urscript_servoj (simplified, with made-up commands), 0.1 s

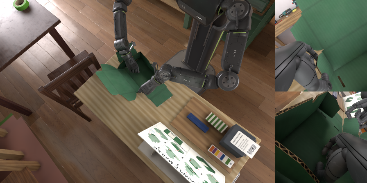R joints 60 41 -87 89 92 -42 -47, 489 -90 -4, 5 0 -100, 12 99 0, 10, tips 14 23 87, 15 55 87, 6 37 61, -8 34 54, -18 33 49. L joints 48 37 -68 103 29 -59 65, 544 77 52, 3 -24 -97, -99 9 -6, 18, tips 15 -18 91, 13 -62 92, 5 -36 61, -8 -34 56, -18 -33 50. Torso joints 731. Base. Camera 779 454 1071, -17 -36 -92, -75 65 -11
right: servoj([1.0510, 0.7087, -1.5241, 1.5570, 1.6099, -0.7347, -0.8125])
right: rq_move(224)
right: set_thumb([0.014, 0.023, 0.087])
right: set_index([0.015, 0.055, 0.087])
right: set_middle([0.006, 0.037, 0.061])
right: set_ring([-0.008, 0.034, 0.054])
right: set_little([-0.018, 0.033, 0.049])
left: servoj([0.8310, 0.6466, -1.1792, 1.7911, 0.5005, -1.0315, 1.1338])
left: rq_move(197)
left: set_thumb([0.015, -0.018, 0.091])
left: set_index([0.013, -0.062, 0.092])
left: set_middle([0.005, -0.036, 0.061])
left: set_ring([-0.008, -0.034, 0.056])
left: set_little([-0.018, -0.033, 0.050])
set_torso([0.731])
set_base([0.000, 0.000, 0.0000])

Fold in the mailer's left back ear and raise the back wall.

right: servoj([1.0343, 0.6975, -1.5281, 1.5291, 1.6168, -0.7285, -0.8382])
right: rq_move(199)
right: set_thumb([0.014, 0.019, 0.090])
right: set_index([0.014, 0.061, 0.092])
right: set_middle([0.006, 0.037, 0.060])
left: servoj([0.7217, 0.5435, -1.1797, 1.7982, 0.1764, -1.0134, 1.3085])
left: rq_move(201)
left: set_thumb([0.013, -0.018, 0.090])
left: set_index([0.013, -0.060, 0.091])
left: set_middle([0.005, -0.036, 0.062])
left: set_ring([-0.008, -0.034, 0.055])
set_torso([0.730])
set_base([0.000, 0.000, -0.0004])
